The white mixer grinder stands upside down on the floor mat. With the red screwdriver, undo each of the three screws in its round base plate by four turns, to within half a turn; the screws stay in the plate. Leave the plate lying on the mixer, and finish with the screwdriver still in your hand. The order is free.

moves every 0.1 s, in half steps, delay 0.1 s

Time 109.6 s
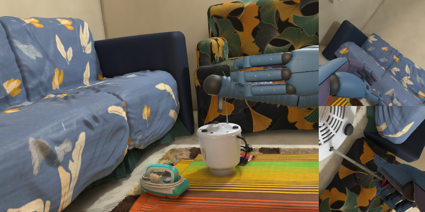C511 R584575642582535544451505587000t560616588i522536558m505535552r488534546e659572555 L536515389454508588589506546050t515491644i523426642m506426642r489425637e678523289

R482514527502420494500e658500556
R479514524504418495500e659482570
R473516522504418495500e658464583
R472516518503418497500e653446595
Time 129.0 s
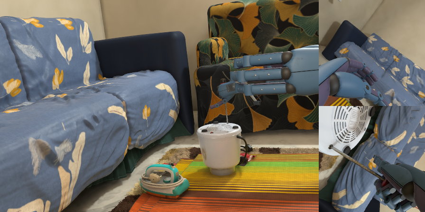C511 R566575652481534592403505478000t560616588i522536558m505535551r488534547e713554590 L536515389454508588589506546050t515491644i523426642m506426642r489425637e677523289

R467516490502418501500e558336626
R468516485503418503500 L497504500
R472516484503422503500
R475516484500424503500e495382567
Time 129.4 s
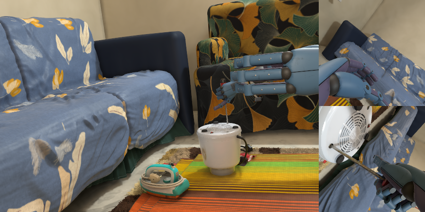C511 R558575649435533568429506429000t560616588i522536558m505535551r488534547e718523616 L536515389454508588589506546050t515491644i523426642m506426642r489425637e678523289

R477516478500422503500e489424541
R479516472502418501500e482454524
R486516470502418501500e473472516
R491516471502420501500
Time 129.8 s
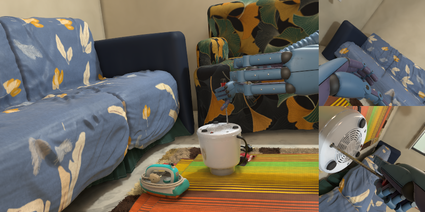C511 R552575641409533524477506403000t560616588i522536558m505535551r488534547e708508627 L536515389454508588589506546050t515491644i523426642m506426642r489425637e677523289

R495516475500430503500
R497514482500446503500
R498502490500468503500 L499504502
R498486499
